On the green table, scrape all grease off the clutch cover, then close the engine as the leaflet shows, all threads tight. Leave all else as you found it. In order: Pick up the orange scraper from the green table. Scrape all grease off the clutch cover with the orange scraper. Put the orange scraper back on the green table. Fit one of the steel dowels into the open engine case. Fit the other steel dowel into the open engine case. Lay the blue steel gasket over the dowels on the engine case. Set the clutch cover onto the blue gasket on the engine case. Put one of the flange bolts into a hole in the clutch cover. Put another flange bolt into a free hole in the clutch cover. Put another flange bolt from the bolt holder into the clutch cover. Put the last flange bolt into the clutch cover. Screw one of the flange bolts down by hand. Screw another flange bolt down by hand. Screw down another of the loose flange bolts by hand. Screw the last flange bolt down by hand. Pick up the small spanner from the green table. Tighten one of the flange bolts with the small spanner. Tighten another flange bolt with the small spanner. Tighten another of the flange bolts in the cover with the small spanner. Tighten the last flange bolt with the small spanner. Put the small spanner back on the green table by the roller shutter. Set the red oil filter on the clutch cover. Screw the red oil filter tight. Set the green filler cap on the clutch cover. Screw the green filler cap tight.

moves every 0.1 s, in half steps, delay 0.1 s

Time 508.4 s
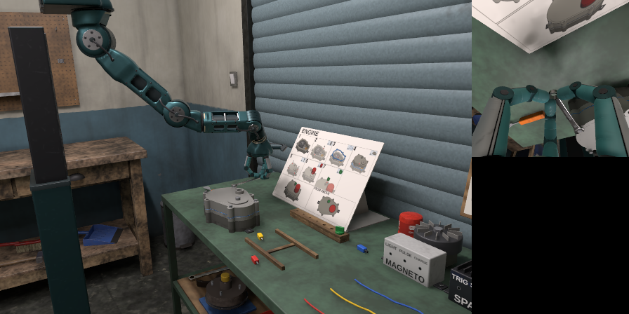C514 R518607598496600502452500412009t500489635i518510636m494503636e448537574

R509500482500512498500t501509493i476494483m519496483
R509500482500512498500t501509493i476494483m519496483
R507500480500510500500t501509493i476494483m519496483
R507500480498510500500t501509493i476494483m519496483
R507500480498512500500t501509493i476494483m519496483
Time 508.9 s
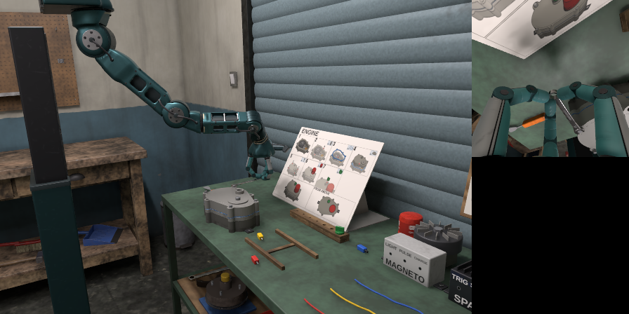C514 R520607596496600503443500418009t500489636i518510636m494503636e448538572

R507500480500512498500t501509493i476494483m519496483
R507498480500510498500t501509493i476494483m519496483
R505498480498510500500t501509493i476494483m519496483
R505500480498512500500t501509493i476494483m519496483
R505502480500512500500t501509493i476494483m519496483
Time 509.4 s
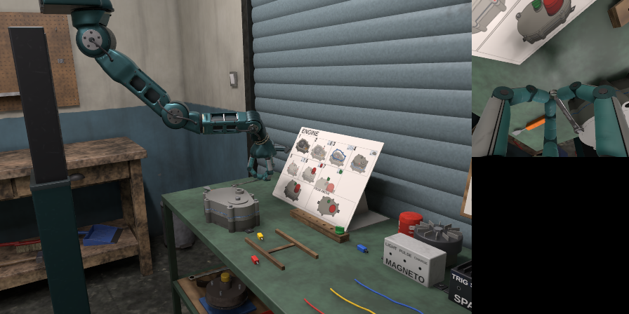C514 R521607593496600503435500424009t500489635i518510636m494503636e447538572

R505500478500512500500t501509493i476494483m519496484
R505498478500510498500t501509493i476494483m519496484
R505500478498510498500t501509493i476494483m519496483
R505500478498512500500t501509493i476494483m519496483
R503500478500512500500t501509493i476494483m519496483
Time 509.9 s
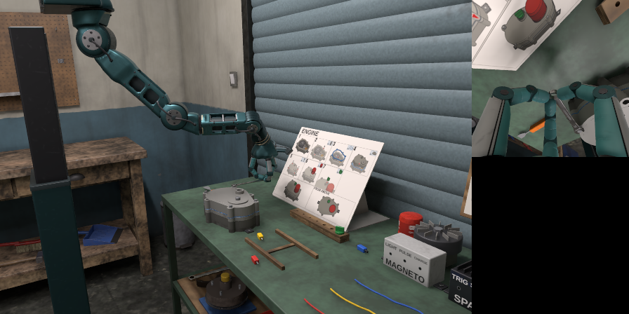C514 R522607590497600503428500431009t500489635i518510636m494503636e446539571

R503500478500510500500t501509494i476494483m519496484
R503502478498510500500t501509493i476494483m519496484
R503500478498512500500t501509493i476494483m519496483
R501500478500512498500t501509493i476494483m519496484
R501500478500510498500t501509494i476494483m519496484
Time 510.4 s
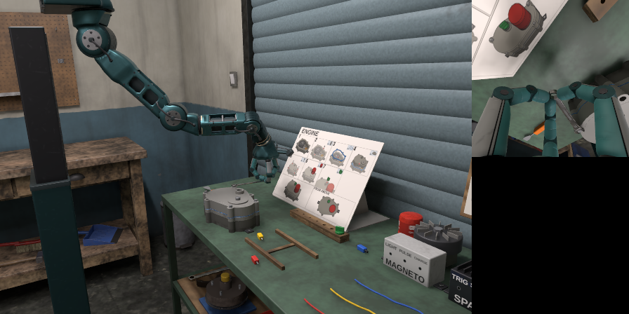C514 R523607587497600504421500439009t500489635i518510636m494503636e446540570

R501500476498510500500t501509493i476494483m519496484
R501500476498510500500t501509493i476494483m519496484
R501500476500512500500t501509493i476494483m519496484
R499500476500512500500t501509493i476494483m519496484
R499500476498510500500t501509493i476494483m519496484
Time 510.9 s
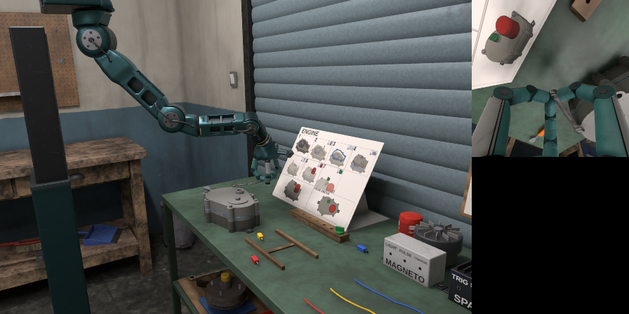C514 R523607584497600504415500448009t500489636i518510636m494503636e444541569

R499502476498510500500t501509493i476494483m519496484
R499502476498512500500t501509493i476494483m519496484
R497500476498512500500t501509493i476494483m519496484
R497500476500510500500t501509493i476494482m519496483
R497500476500510500500t501509493i476494482m519496483
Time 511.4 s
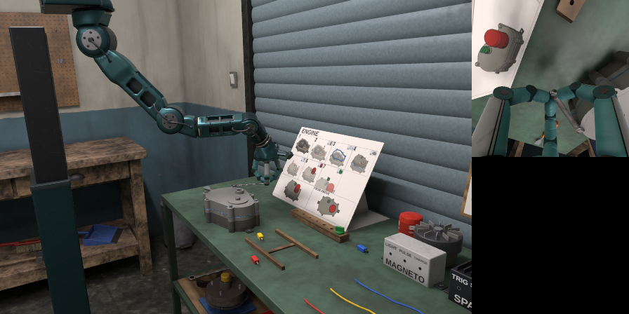C514 R524607580498600504409500458009t500489636i518510636m494503636e443542568

R497500476498510500500t501509493i476494483m519496484
R495500476498512500500t501509493i476494483m519496484
R495502476498512500500t501509493i476494483m519496484
R495502476500510500500t501509493i476494482m519496483
R495500476500510500500t501509493i475494482m519496483
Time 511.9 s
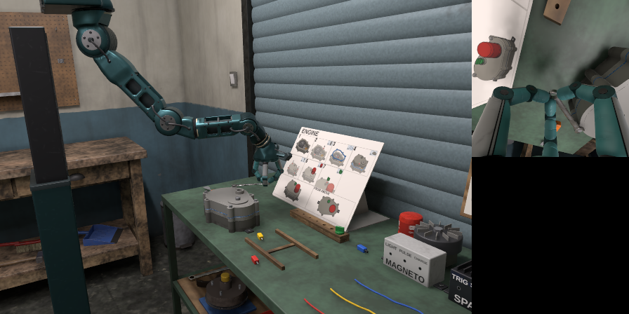C514 R523607578498600505406500466009t500489636i518510636m494503636e442543567

R493500474498512500500t501509493i476494483m519496484
R493500476498512500500t501509493i476494483m519496483
R493502476498510500500t501509493i476494483m519496484
R493502478498508500500t501509493i476494482m519496483
Rt501509494i476494483m519496484
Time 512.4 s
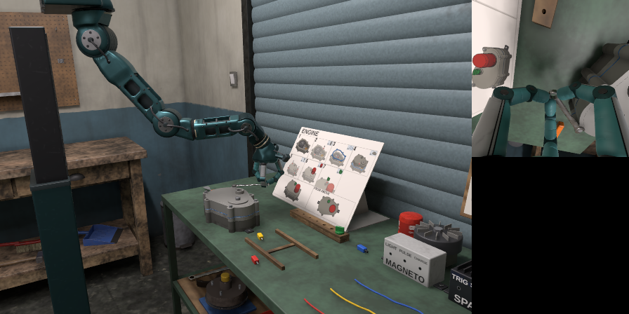C514 R523607575499600505403500476009t500489636i518510636m494503636e440544567

Rt501509494i476494483m519496484
Rt501509493i476494482m519496483
Rt501509493i476494482m519496483
R496500490500496502500t501509493i476494482m519496483
R496498498498490502500t501509493i476494483m519496484
R500496502498490502500t501509493i476494483m519496483
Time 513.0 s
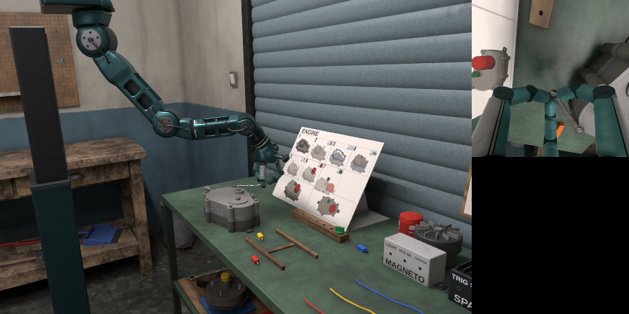C514 R523606574499600505403500476009t500489635i518510636m494503636e440544567

R506498500t501509494i477494484m519496484
R514498497t501509494i477494484m519496484
R522496495t501509493i476494483m519496483
R528492495t501509493i475494482m519496483
R534488494t501508494i475493482m519496483
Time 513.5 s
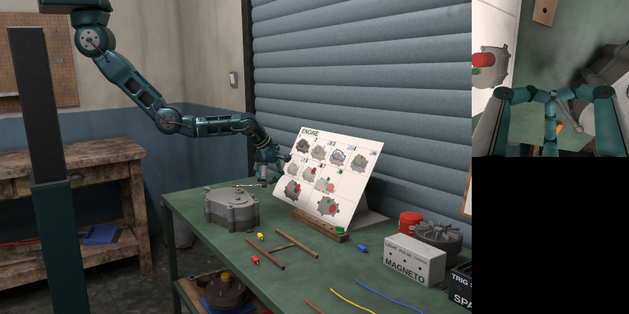C514 R523607575497600504404498473009t500489635i517510636m493504637e443542567

R532490506500488498500t501508494i476494483m520495483
R522494531500470500500t501508494i477495484m520495483
R503500552500458500500t501508494i477495484m519495483
R495498560500454498500t501508494i476494483m519495483
R487498561502454500500t501508494i476494483m519495483
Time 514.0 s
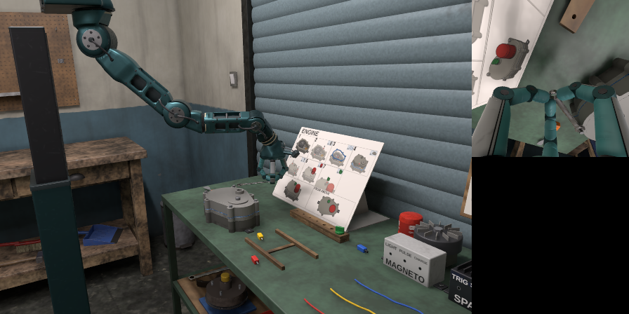C514 R528606582497600503412499452009t500489635i517510636m494504637e449537569

R485496557502454500500t501508494i476494483m519495483
R485500553500454500500t501508494i476494484m519495483
R480500549500454500500t501508494i477495484m519495483
R474500549502454502500t501508493i477495484m520495482
R468500548502454502500t501508494i477495484m520495482
